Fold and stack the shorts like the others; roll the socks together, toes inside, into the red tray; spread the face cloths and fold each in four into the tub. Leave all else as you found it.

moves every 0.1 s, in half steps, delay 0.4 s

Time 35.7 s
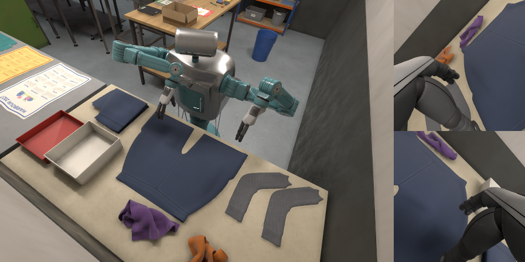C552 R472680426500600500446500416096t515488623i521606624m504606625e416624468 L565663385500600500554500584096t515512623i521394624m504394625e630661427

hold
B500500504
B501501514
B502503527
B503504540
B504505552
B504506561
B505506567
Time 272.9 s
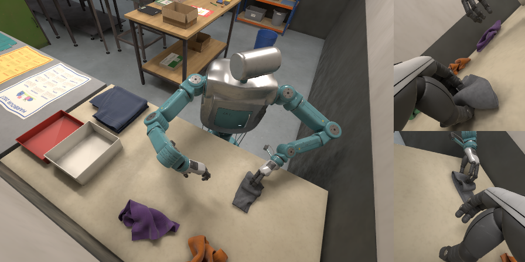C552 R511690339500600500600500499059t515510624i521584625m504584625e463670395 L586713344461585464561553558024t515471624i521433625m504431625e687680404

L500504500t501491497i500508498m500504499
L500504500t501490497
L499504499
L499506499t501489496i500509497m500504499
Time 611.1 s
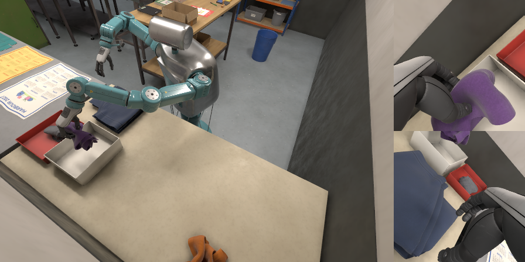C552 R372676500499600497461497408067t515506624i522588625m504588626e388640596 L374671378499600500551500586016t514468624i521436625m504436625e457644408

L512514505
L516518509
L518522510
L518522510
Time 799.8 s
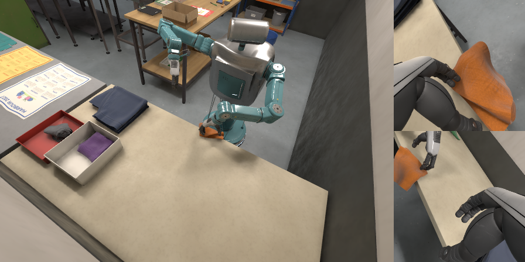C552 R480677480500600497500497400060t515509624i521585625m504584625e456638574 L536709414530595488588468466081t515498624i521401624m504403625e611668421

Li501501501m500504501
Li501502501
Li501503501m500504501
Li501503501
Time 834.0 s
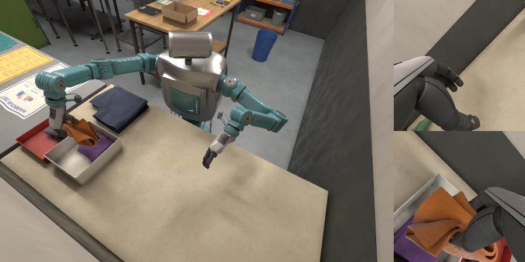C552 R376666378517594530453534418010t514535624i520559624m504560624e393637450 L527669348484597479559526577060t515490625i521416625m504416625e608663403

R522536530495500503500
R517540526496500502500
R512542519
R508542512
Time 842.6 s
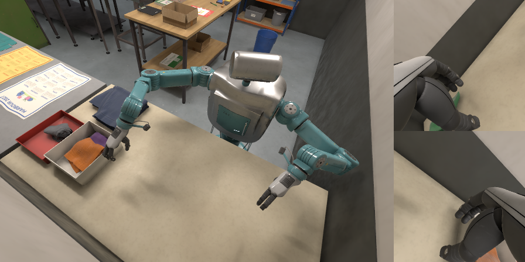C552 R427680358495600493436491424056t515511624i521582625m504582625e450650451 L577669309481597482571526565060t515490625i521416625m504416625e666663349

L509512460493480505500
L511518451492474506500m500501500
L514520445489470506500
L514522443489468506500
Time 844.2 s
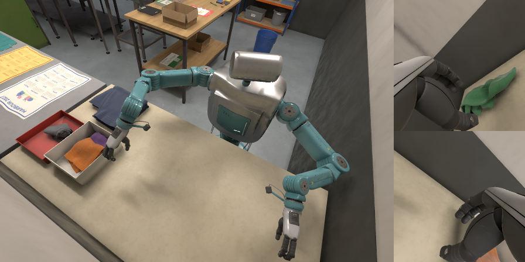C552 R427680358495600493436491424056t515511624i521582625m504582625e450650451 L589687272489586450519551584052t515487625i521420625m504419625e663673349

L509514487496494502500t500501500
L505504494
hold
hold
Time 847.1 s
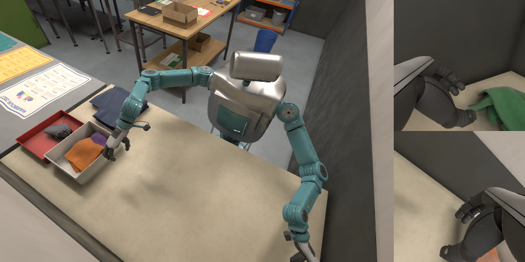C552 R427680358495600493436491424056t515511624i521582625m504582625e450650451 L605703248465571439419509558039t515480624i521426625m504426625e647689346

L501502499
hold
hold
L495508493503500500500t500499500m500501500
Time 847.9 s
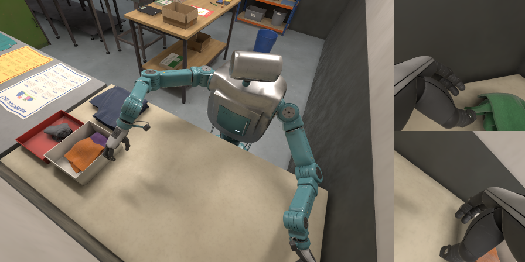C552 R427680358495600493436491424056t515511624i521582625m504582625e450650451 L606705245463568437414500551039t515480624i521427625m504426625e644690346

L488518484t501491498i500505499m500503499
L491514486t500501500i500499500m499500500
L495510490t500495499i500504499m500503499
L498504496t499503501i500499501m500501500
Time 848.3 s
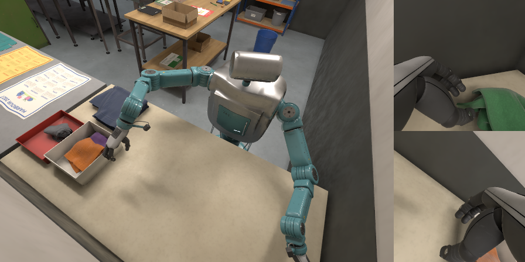C552 R427680358495600493436491424056t515511624i521582625m504582625e450650451 L603710240463569438414500551033t515477624i521429625m504428625e638690344

Lt500497500i500502500
Lt501490498i500506499m500503500
Lt500498500i500503500m500504500
Lt500499500i500501500m500501500
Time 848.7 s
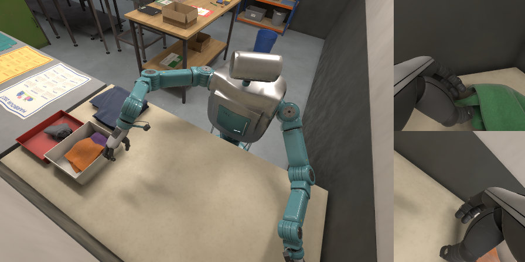C552 R427680358495600493436491424056t515511624i521582625m504582625e450650451 L602713238463569438414500551026t515473624i521432625m504431625e635690344

Lt500495499i500504499m500502499
Lt500502500i500499500m500499500
Lt500497500i500503500m500502500
Lt499504502i500498501m500500501
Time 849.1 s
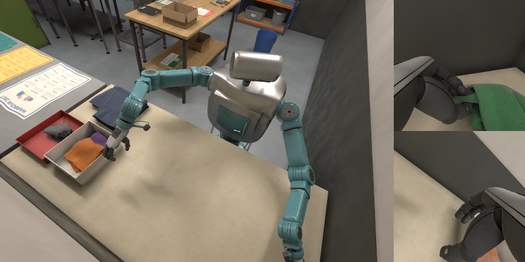C552 R427680358495600493436491424056t515511624i521582625m504582625e450650451 L602713238463569437414500551018t516468623i521436625m504433625e635690344

Lt499500502i500502501m500503501
Lm500504501
Lt500494498i500504499m500502499
Lt500499500i500501500m500502500
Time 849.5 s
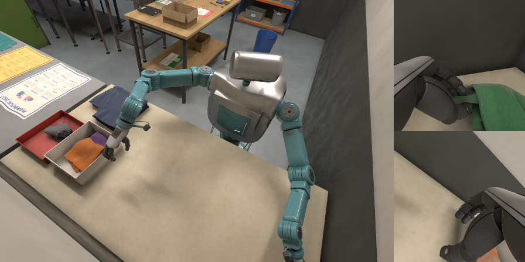C552 R427680358495600493436491424056t515511624i521582625m504582625e450650451 L602713238463569437414500551017t516468623i521437625m504434625e635690344

Lt500497500i500503500m500505500
Lt500495499i500503500m500502500
Lt501485495i500509497m500505498
Lt502480492i499513495m500506497
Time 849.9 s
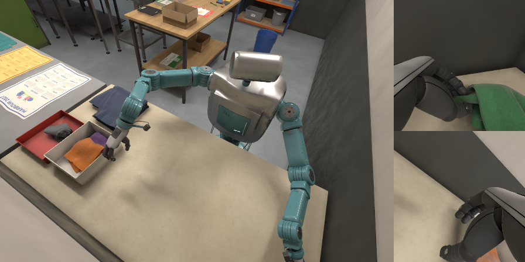C552 R427680358495600493436491424056t515511624i521582625m504582625e450650451 L602713238463569437414500551012t515465624i521439625m504437625e635690344

hold
hold
hold
hold
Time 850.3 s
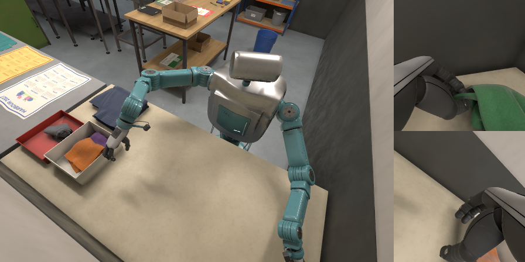C552 R427680358495600493436491424056t515511624i521582625m504582625e450650451 L602713238463569437414500551001t516459622i521444624m504442624e635690344

Lt502485494
Lm500503499
hold
Li500511496
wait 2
L502496504499502499500
L501490511498506496500
L500476518497508495500
L496464526497510492500e536492505
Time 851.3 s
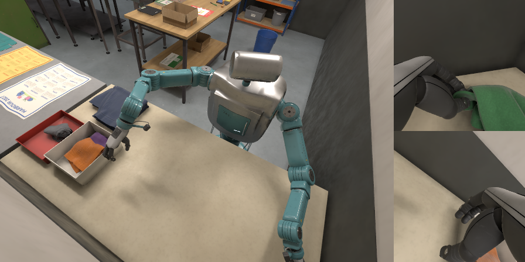C552 R427680358495600493436491424056t515511624i521582625m504582625e450650451 L602713238463569437414500551000t516458622i521443624m504444623e635690344

L492450530495510490500
L488444535495512490500
L482444535494516486500
L479448532492522482500t501485494
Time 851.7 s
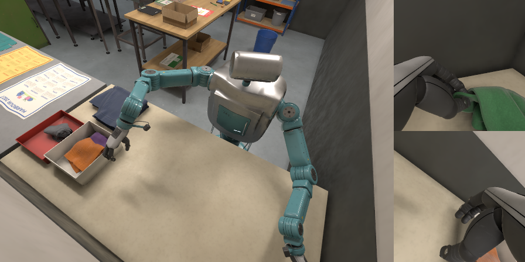C552 R427680358495600493436491424056t515511624i521582625m504582625e450650451 L602709241462569438416504555000t516458622i521443624m504445623e638690344

L476448533492522482500
L472446534492522485500
R501498501499500499500 L467444535492520485500i499512496
R504496504498500496500m500499500 L467446535494518486500m500502500e508478494
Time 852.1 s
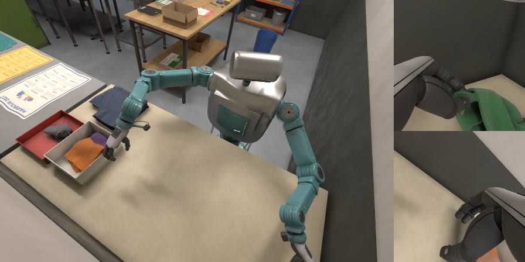C552 R427680358495600493436491424056t515511624i521582625m504582625e450650451 L599698248463569438423514562000t517458622i521443624m504445623e645688345

R509492505494498492500 L467446535494516486500
R515486508491496489500t500501500i500499500 L467446535494516486500t501484493m500502499
R518484510489496485500 L467446535494516489500i499512495m500502499
R519484512489498482500 L467446535494516489500
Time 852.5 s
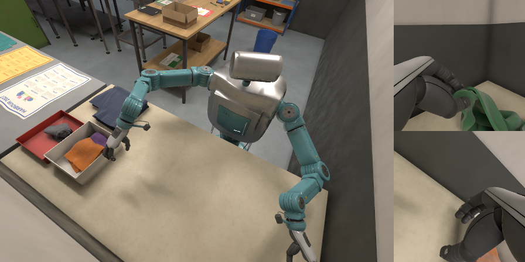C552 R428680358495600493436491424056t515511624i521582625m504582625e450650451 L592686256462570440436527572000t517458623i521443625m504445623e649685345

R520484510489496482500t500501500i500499500m500499500 L467446537495514488500
R520484510488496481500m501500500 L464448538494516486500
R522486511488496481500t500505500i500497500m500498500 L464450538494516486500
R522486511486496482500t500502500i500499500 L465452539494516486500e491476489
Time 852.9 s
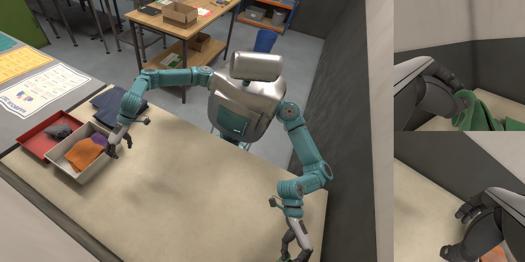C552 R431677359505599486437492423055t515512624i521581625m504582625e449651455 L585675263461571441447536577000t517458623i521443625m504446623e649681344

R523486510486496482500t500505500i500497500 L464450540492518488500
R523488510488496481500t500499500i500499500 L466450542492518488500
R523488510488496481500t500499500 L463452542495516488500
R525490511488496481500t500499500m500499500 L464454540495516488500
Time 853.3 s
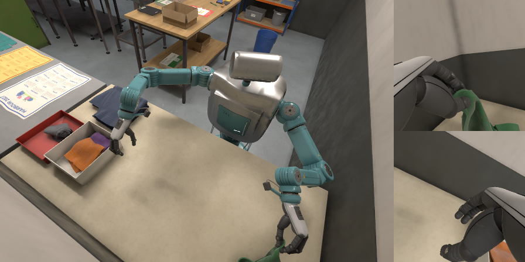C552 R437673361520595476438493422050t515515624i521579626m504580625e447653461 L577663273462572442462545581000t517458623i521443625m504447623e646676341

R525492511488496481500 L464454543495516488500
R525492511488496481500 L464454543494516489500
R525494511488498481500m500499500 L463454545494514489500
R526496510488500481500t500501500i500499500 L462456543494514486500
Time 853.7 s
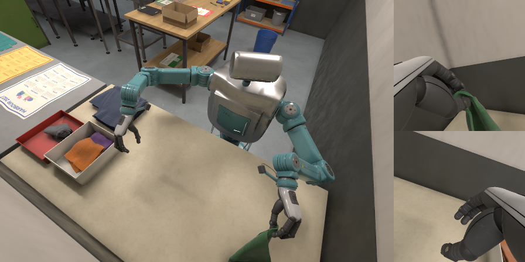C552 R442671363531590469439494421049t515515624i521578626m504580625e446654465 L570654280462573443475551582000t517458623i521443625m504447623e644673339

R526498510488502481500 L462456543494516486500e471466490
R526498510488502481500 L464456543494516489500
R529498510485502481500 L463456545494516489500
R529498510486502482500i500499500 L460458545494518486500
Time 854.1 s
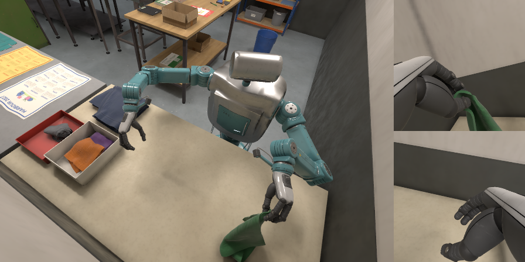C552 R448669365544581462440495420049t515515624i521578626m504579625e446657471 L563644290462574444489557582000t517458623i521443625m504447623e637669337

R527500508488502481500t500501500m500499500 L460458545492518485500
R527498508488504481500e502502528 L460460545492518485500
R527500508488504481500 L460460545494518486500
R530498508488502481500 L459462546495514488500
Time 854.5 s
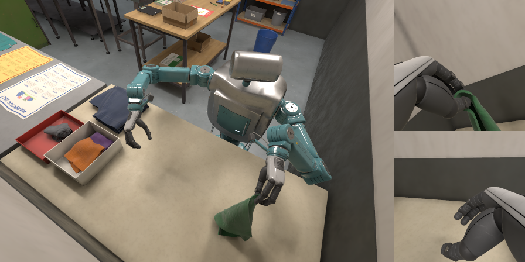C552 R454668367553570453438495422047t515515624i521578626m504578625e446659477 L555635299463574445504561579000t517458623i521443625m504447623e631662335

R530500508488502481500 L457462545495512490500
R529502507488502484500i500499500 L457462545494512492500e459458507
R529502507488502484500t500501500m500499500 L457464545495512490500
R529502507489502482500 L459464546495512490500
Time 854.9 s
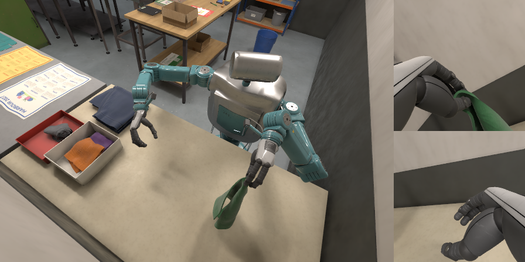C552 R460667368561558446435497424046t515516624i521577626m504577625e446661483 L546626309464576445520564574000t517458623i521443625m504447623e622655335

R526502507491504484500 L460470542495512490500
R522502506491502486500 L465476536495512490500
R516502503492502491500 L475484526497510495500
R510500501 L484492515497506497500
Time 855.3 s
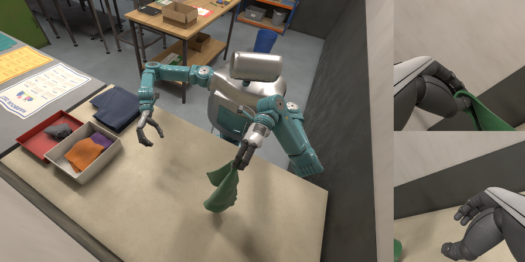C552 R468667370567543440434499425045t515517624i521576626m504577625e447663488 L536617320465576446533565569000t517458623i521443625m504447623e611644337

R506500500500500497500 L492498506
R503500500 L499500501499502499500
L500500500
hold
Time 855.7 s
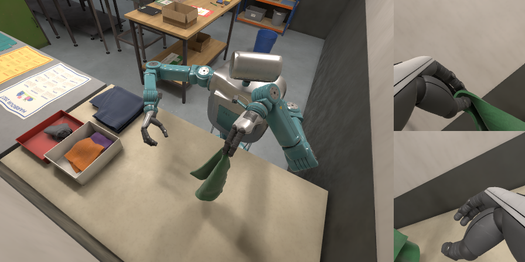C552 R471667370569535436432500427044t515517624i521576626m504576625e448663490 L531614326465576446540564565000t518458623i521443625m504448623e606640338

hold
hold
hold
hold
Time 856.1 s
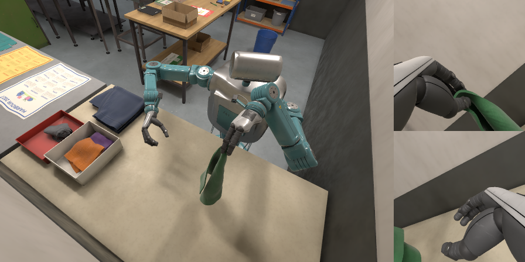C552 R471667370569534437432500426044t515517624i521576626m504576625e448663490 L530614326465576446541565564000t518458623i521443625m504448623e605640339

hold
hold
hold
hold
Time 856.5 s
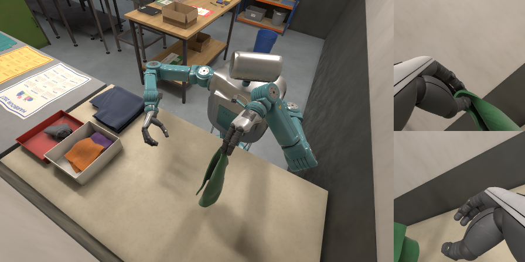C552 R471667370569534437432500426044t515517624i521576626m504576625e448663490 L530614326465576446541565564000t518458623i521443625m504448623e605640339

hold
hold
hold
hold
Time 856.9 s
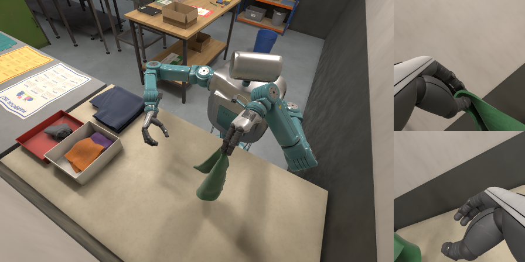C552 R471667370569534437432500426044t515517624i521576626m504576625e448663490 L530614326465576446541565564000t518458623i521443625m504448623e605640339

hold
hold
hold
hold
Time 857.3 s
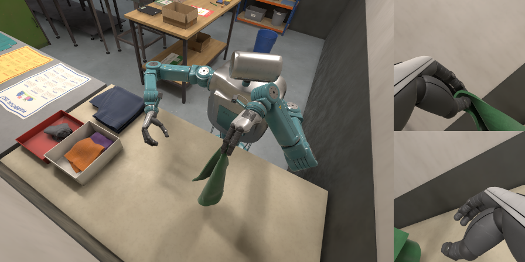C552 R471667370569534437432500426044t515517624i521576626m504576625e448663490 L530614326465576446541565564000t518458623i521443625m504448623e605640339

hold
hold
hold
hold
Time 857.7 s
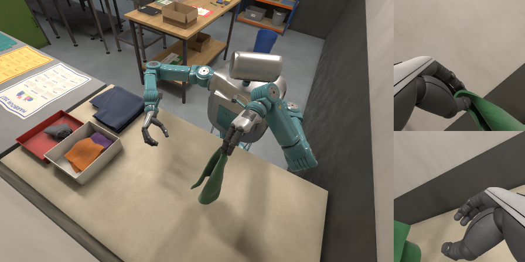C552 R471667370569534437432500426044t515517624i521576626m504576625e448663490 L530614326465576446541565564000t518458623i521443625m504448623e605640339

hold
hold
hold
hold
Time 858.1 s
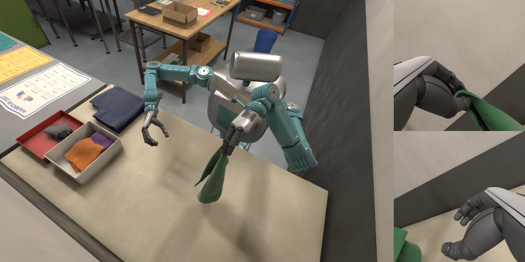C552 R471667370569534437432500426044t515517624i521576626m504576625e448663490 L530614326465576446541565564000t518458623i521443625m504448623e605640339

hold
hold
hold
hold
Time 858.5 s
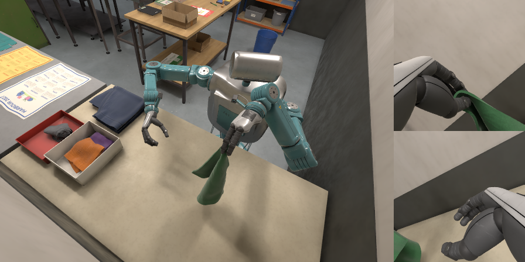C552 R471667370569534437432500426044t515517624i521576626m504576625e448663490 L530614326465576446541565564000t518458623i521443625m504448623e605640339

hold
hold
hold
hold
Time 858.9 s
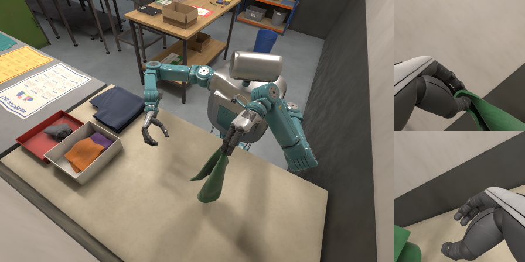C552 R471667370569534437432500426044t515517624i521576626m504576625e448663490 L530614326465576446541565564000t518458623i521443625m504448623e605640339

hold
hold
hold
hold
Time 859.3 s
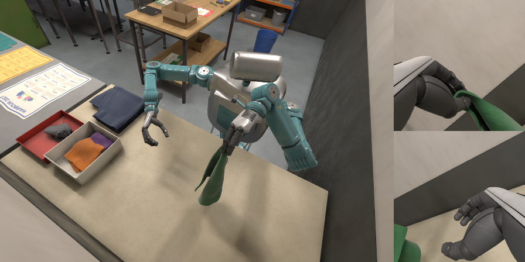C552 R471667370569534437432500426044t515517624i521576626m504576625e448663490 L530614326465576446541565564000t518458623i521443625m504448623e605640339

hold
hold
hold
hold
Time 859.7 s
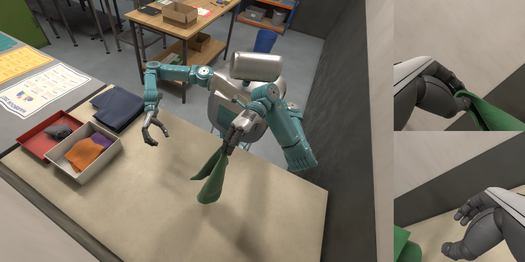C552 R471667370569534437432500426044t515517624i521576626m504576625e448663490 L530614326465576446541565564000t518458623i521443625m504448623e605640339

hold
hold
hold
hold
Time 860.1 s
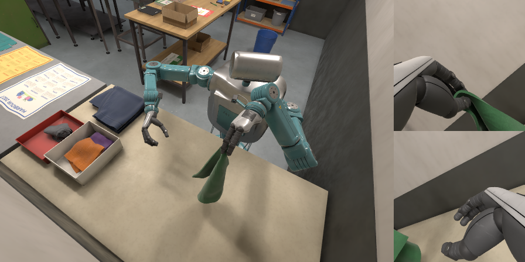C552 R471667370569534437432500426044t515517624i521576626m504576625e448663490 L530614326465576446541565564000t518458623i521443625m504448623e605640339

hold
hold
hold
hold
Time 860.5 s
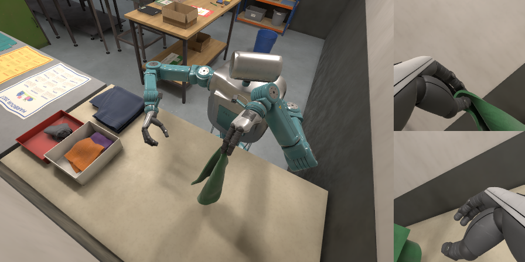C552 R471667370569534437432500426044t515517624i521576626m504576625e448663490 L530614326465576446541565564000t518458623i521443625m504448623e605640339

hold
hold
hold
hold
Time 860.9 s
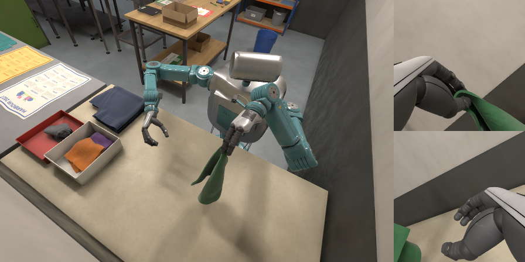C552 R471667370569534437432500426044t515517624i521576626m504576625e448663490 L530614326465576446541565564000t518458623i521443625m504448623e605640339

hold
hold
hold
hold
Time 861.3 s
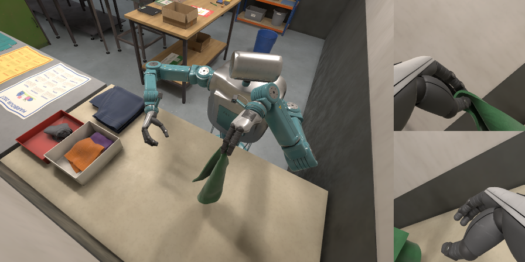C552 R471667370569534437432500426044t515517624i521576626m504576625e448663490 L530614326465576446541565564000t518458623i521443625m504448623e605640339

hold
hold
hold
hold
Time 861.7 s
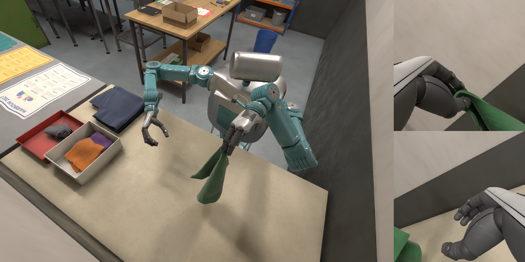C552 R471667370569534437432500426044t515517624i521576626m504576625e448663490 L530614326465576446541565564000t518458623i521443625m504448623e605640339

hold
hold
hold
hold
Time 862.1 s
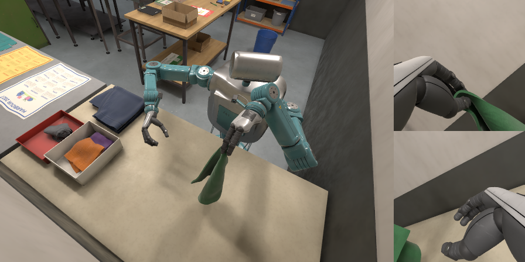C552 R471667370569534437432500426044t515517624i521576626m504576625e448663490 L530614326465576446541565564000t518458623i521443625m504448623e605640339

hold
hold
hold
hold
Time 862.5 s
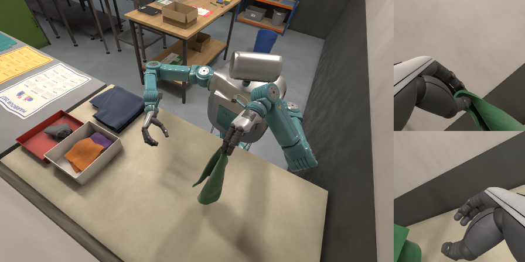C552 R471667370569534437432500426044t515517624i521576626m504576625e448663490 L530614326465576446541565564000t518458623i521443625m504448623e605640339

hold
hold
hold
hold
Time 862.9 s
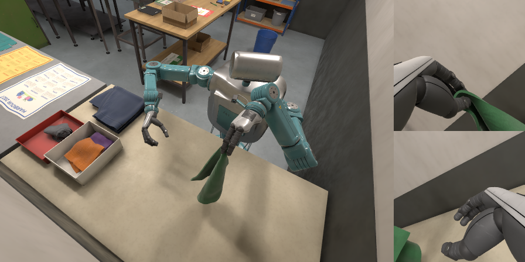C552 R471667370569534437432500426044t515517624i521576626m504576625e448663490 L530614326465576446541565564000t518458623i521443625m504448623e605640339

hold
hold
hold
hold
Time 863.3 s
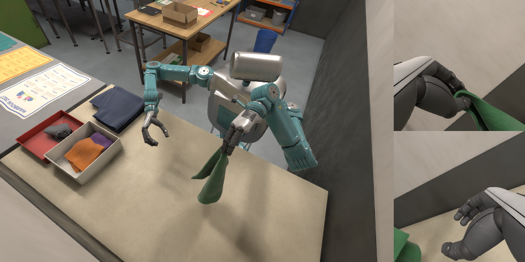C552 R471667370569534437432500426044t515517624i521576626m504576625e448663490 L530614326465576446541565564000t518458623i521443625m504448623e605640339

hold
hold
hold
hold
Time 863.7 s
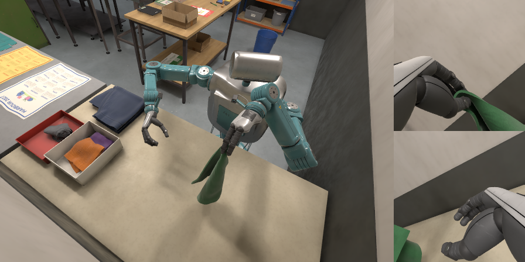C552 R471667370569534437432500426044t515517624i521576626m504576625e448663490 L530614326465576446541565564000t518458623i521443625m504448623e605640339

hold
hold
hold
hold
hold
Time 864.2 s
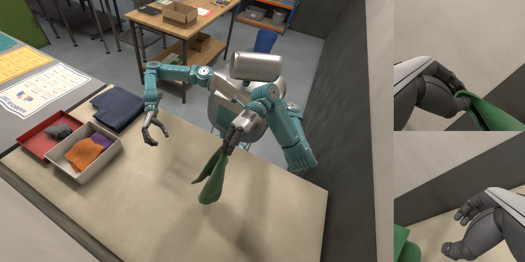C552 R471667370569534437432500426044t515517624i521576626m504576625e448663490 L530614326465576446541565564000t518458623i521443625m504448623e605640339

hold
hold
hold
hold
